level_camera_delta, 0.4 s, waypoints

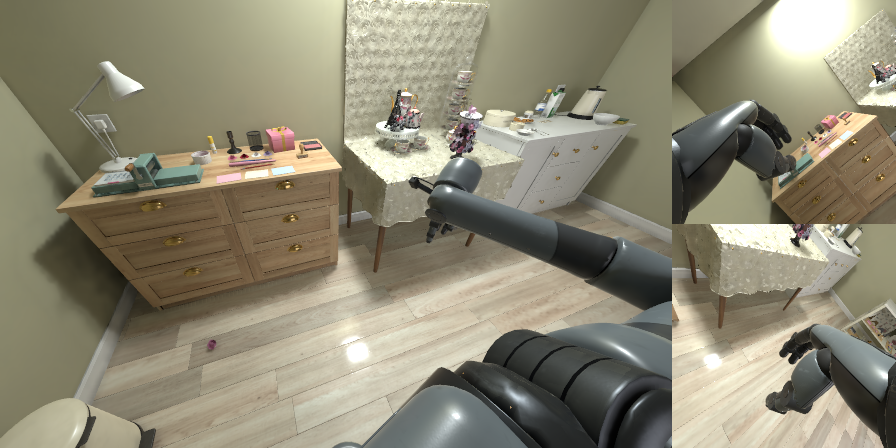R 287 423 489, -12 99 -8, 69 14 71, 60, tips 17 9 123, 27 85 125, 6 85 125, -13 40 67. L -329 -82 184, -9 82 57, 11 58 -81, 19, tips 17 -29 123, 25 -65 124, 6 -65 124, -13 -40 67. Base. Head -34 39. Camera 1303, 0 62 78, 100 0 0

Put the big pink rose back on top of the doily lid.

R500500500500500500501t500500500i500500500m500500500r500500499 L500500500500500500499t500500500i500500500r500500499 B514500495 E503500
